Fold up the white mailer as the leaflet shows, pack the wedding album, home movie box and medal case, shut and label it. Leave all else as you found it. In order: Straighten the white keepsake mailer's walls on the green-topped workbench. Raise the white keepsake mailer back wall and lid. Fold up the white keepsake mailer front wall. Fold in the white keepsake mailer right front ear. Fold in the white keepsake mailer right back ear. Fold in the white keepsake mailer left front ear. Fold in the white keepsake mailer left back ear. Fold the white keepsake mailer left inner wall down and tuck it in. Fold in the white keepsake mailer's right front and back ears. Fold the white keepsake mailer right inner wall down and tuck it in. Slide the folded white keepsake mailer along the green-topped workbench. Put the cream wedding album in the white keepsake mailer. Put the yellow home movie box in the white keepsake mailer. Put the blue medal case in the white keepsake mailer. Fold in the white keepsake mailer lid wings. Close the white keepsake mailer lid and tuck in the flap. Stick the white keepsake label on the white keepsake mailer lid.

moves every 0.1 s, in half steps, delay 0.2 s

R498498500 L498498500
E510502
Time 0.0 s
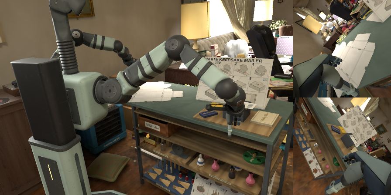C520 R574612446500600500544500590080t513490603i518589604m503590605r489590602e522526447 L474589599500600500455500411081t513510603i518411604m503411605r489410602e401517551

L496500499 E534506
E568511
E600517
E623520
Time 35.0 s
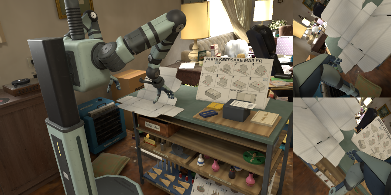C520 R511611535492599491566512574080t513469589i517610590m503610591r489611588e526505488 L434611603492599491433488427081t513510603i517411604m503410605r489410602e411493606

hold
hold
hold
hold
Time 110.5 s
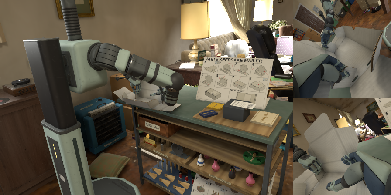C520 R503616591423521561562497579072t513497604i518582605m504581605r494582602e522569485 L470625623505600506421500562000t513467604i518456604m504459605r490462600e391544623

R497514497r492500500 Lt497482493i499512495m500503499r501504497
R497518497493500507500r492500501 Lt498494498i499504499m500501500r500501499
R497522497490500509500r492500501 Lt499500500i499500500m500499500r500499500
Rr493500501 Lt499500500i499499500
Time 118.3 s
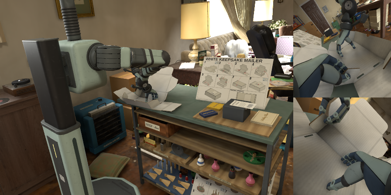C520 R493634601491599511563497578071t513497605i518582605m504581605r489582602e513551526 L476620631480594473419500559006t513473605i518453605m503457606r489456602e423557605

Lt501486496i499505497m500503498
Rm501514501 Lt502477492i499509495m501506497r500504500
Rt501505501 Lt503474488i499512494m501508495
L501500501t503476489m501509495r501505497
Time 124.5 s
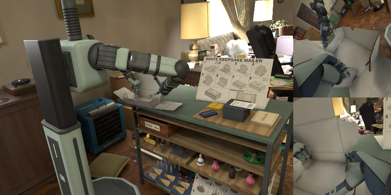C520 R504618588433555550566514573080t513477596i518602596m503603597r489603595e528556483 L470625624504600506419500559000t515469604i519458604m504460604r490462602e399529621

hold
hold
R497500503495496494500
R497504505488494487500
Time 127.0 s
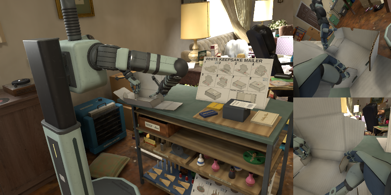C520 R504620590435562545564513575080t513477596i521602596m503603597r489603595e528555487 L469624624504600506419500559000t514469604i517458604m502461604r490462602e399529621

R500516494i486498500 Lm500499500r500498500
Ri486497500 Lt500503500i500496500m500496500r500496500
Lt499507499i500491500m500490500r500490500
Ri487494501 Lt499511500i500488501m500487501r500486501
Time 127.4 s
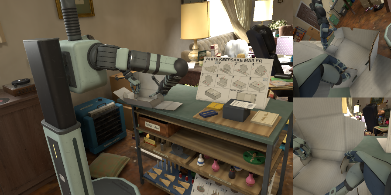C520 R504620590436562545564512576080t513477596i520604596m503603597r489603595e528555487 L469625624504600506419500559002t514472604i519457604m502459604r490461602e399529621

Rm501499501 Lt499511500i499486501m500485501r500484501
Ri486493501 Lt499510501i499487501m501487501r500485500
Lt500509500i499488500m501487500r500490500
Ri486493501 Lt500506500r500490500
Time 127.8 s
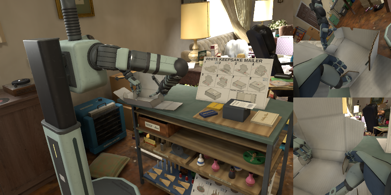C520 R504619590436562545564512575080t513476596i519604595m503603597r489603595e528555487 L469625624504600506419500559025t513482604i519444605m502445605r490447602e399529621

Rm502500500 Li500496500
Ri486493502m502501500
Ri486493502m503501500
Lt500499500
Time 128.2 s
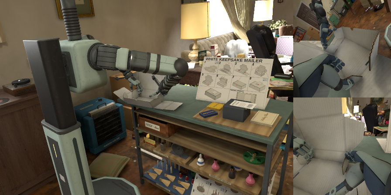C520 R504619590436562545565512575080t513477596i519603595m502602597r489603595e528554487 L470625624504600506419500559045t513491604i518433605m503433605r490433602e399529621

Ri486492502m503501500 Lt500498500
hold
Rm503501500
L499492501501498499500e491498502
Rm503501500 L494470503506494495500e476482506
Rm503501500 L487450501510492493500e461462505
Ri485492501m503501500 L478448490512492492500
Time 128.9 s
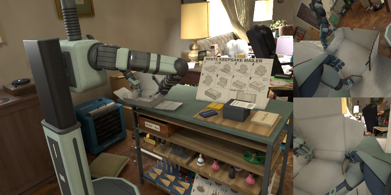C520 R504619590436562545565512575080t513477596i518603596m503602597r489603595e528554487 L469625624504600506419500559045t513490604i518432605m503433605r490432602e398529622

L470456481510494493500
L462468470509498495500
Rm504501500 L460480461507500496500
L457486455506500497500
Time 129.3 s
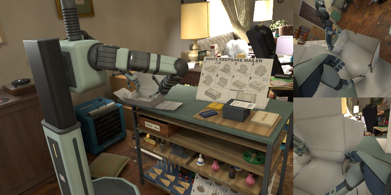C520 R504619590436562545565512575080t513477596i518602596m503603597r489603595e528555487 L465614623510598515416500554045t513490604i518432605m503433605r490432602e388520622

L457488455503500497500
L457490458503500497500
L462490461503500497500
L479494476
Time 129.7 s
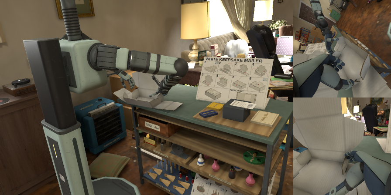C520 R504619590436562545565512575080t513477596i518602596m503602597r489603595e528555487 L456610614512597519416500554045t513490604i518432605m503433605r490432602e379515622

Ri484492502
Rm504502499
hold
L500502500t500499500i500501500m501501500r500501500
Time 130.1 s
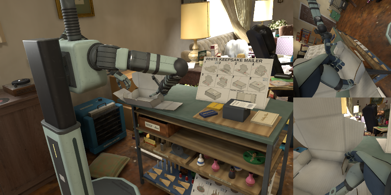C520 R504619590436562545565512575080t513477596i518602596m503603597r489603595e528555487 L451609609514597521416500554045t513490604i518432605m503433605r490432602e374514622

Rm504500500 L500520500t500495500i500505500m501504500r500505500
Ri485493501 L500542500m500505500
L501552499t500495500i500505500m500505500r500505500e515538511
Ri485493500 L501554499t500496500i500505500m500505500r500505500
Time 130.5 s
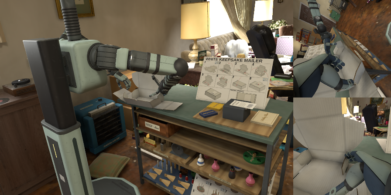C520 R504619590436562545565512575080t513477596i517602597m504604597r489603595e528555487 L451611609513597521416500554042t513488604i518434605m504434605r490434602e375515622

Rm503499501 L503536497t500496500i500505500m500505500r500505500
L506514495t500496500i500505500m500505500r500506500
L510500493t500496500i500505500m500505500r500506500
Rm503499501 L510498493t500496500i500505500m500505500r500506500
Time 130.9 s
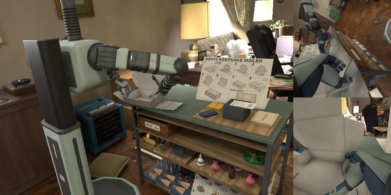C520 R504619590436562545565512575080t513477596i518601597m504604597r489603595e528554487 L451621608513597520416500554030t513483604i518440605m503441605r490440602e378522624

L509498495t500496500i500505500m500505500r500506500
Ri485494500 L509498495t500495500i500505500m500505500r500506500
L510498496t500495500i500505500m500505500r500506500
Rm503498501 L510500496t500495500i500505500m500505500r500506500
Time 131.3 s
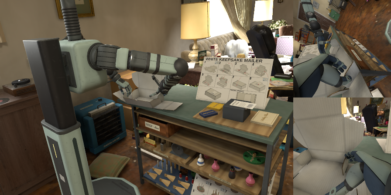C520 R505619590436562545565512575080t513477596i517601596m504603597r489603595e528554487 L454621607513597520416500554019t513479605i518447605m503447605r490448603e380523624

Ri485495500 L510500493t499500500i500505500m500505500r500506500
Rm503498502 L510498493t500501500i500505500m500505500
Li500506500m500505500
Lt500494499i500502499m500500499r500502499
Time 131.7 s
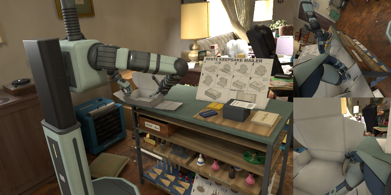C520 R505619590436562545565512575080t513477596i517601596m504603597r489603595e528554487 L455621606513597520416500554010t513474605i518452605m504452605r490454603e382522624

Lt501487497i499504498m500500499
Ri485496500 Lt502481494i499507495m500502498
Ri485496499 Lt502480492i500506495m500503498r500503499
Rm502497501 L501500499t502481493i500507495m500505498
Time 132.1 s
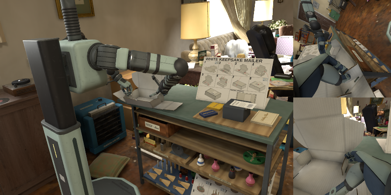C520 R504619590436562545565512575080t513477596i517601597m504603597r489603595e528554487 L456620606513597520416500554003t513473604i517459605m503456604r490458602e383522624

Lt501483494i499510496r501505498
hold
Ri486496500m502497502
Ri486497500
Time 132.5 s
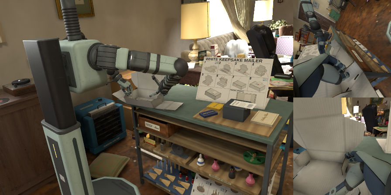C520 R504619590436562545565512575080t513477596i517601596m504603597r489603595e528554487 L456621606513597520416500554000t513469604i518458604m503458604r489458603e383522624

L508502509491500508500
Ri486497499 L515506519478500514500
Rm502496502 L520510525469498520500
L521512527468498521500
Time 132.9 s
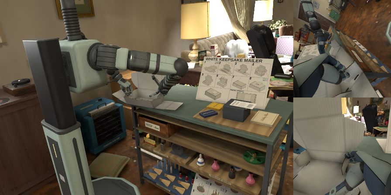C520 R504619590436562545565512575080t513477596i517602597m504604597r489603595e528554487 L457621606511598518416500554000t513469604i516459604m503458604r490458602e384522623

Rm502496502 L520516525468500521500
L520518522468500521500
L513514515476498516500
Rm502495502
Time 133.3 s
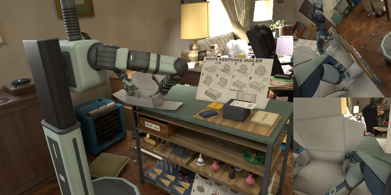C520 R504619590436562545565512575080t513477596i517601596m504604597r489603595e528554487 L460623611496600495416500554000t513470604i516460604m503458604r490458603e392526623

Ri487498499 L501504501i500507496r501506497
hold
hold
R496524493496500504500
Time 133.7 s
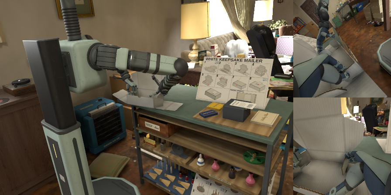C520 R504619590436562545565512575080t513477596i517601596m504604597r489603595e528554487 L461624612489598485416499554000t513470604i516460604m503458604r490457603e397529622

R496528493500500500500
R496530490503500497500i487499498
R496530490504500496500m501495502
R496530493506500497500
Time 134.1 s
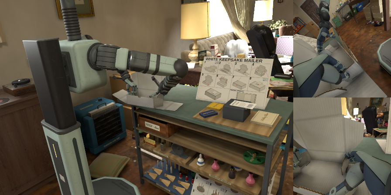C520 R504620590437562548565508576080t513477596i517601596m504603597r489603595e527556487 L461624612489598485416499554000t513470604i516460604m503458604r490457603e397529622

R496528493506500497500m501494502
R496526493501500499500
Ri489497500
Rt495501500 Lt500482492i501506497
